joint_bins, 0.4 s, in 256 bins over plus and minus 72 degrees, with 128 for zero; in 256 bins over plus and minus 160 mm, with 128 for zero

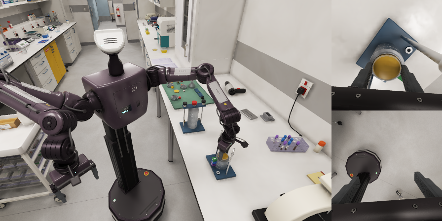R joints 15 134 -9 131 -66 37 130, 323 -378 314, 0 0 -100, 0 -100 0, 110. L joints 102 36 -125 74 -65 16 127, 572 285 113, 0 0 -100, -4 -100 0, 56. Torso joints 860. Base. Camera 784 -402 901, -56 58 -59, 72 69 -1

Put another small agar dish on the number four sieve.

128 128 128 128 128 128 128 255 128 128 128 128 128 128 128 158 128 128 128 128
